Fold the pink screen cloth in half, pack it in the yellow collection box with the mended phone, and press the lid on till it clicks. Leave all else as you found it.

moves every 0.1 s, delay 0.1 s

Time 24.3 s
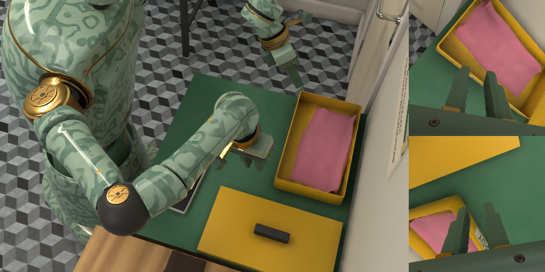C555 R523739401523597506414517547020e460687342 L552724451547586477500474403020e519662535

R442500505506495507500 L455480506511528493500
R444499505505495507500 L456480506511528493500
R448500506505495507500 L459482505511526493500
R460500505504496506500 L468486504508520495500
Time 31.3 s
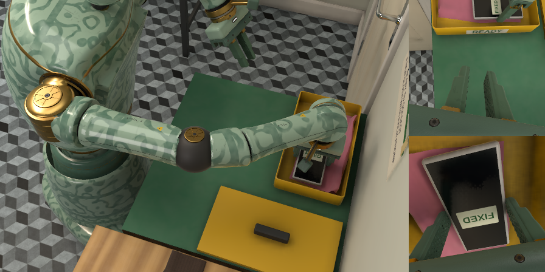C555 R568754415506598520405500532071e495697384 L525712455545584469443500418020e511652542

hold
R499501500
hold
R499502500500500500523
hold
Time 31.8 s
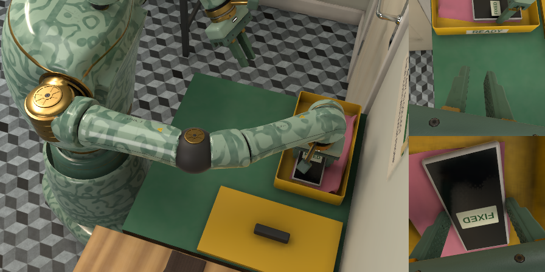C555 R568755416507598520405500532071e495698383 L525712455545584469443500418020e511652542

hold
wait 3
R500498500
R500486500
R500472499
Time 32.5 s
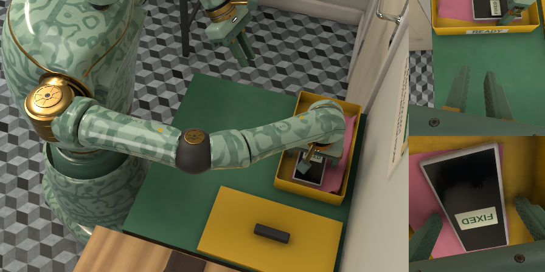C555 R568755416507598520405500532094e495697383 L526712455545584469443500418020e511652542

R498463498
R495462494499500500500
R487471480493500502500
R479482465487501505500
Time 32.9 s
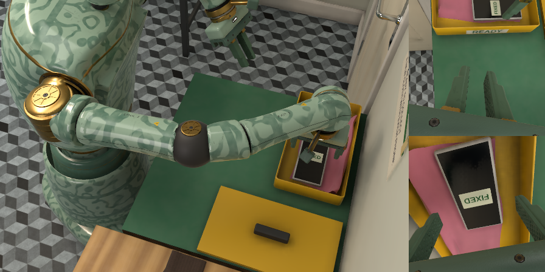C555 R566740413507598518405501532094e493688381 L526712455545584469443500418020e511652542

R473491457485501506500
R471497454484500506500
R470500452484500506500
R470500453484500506500
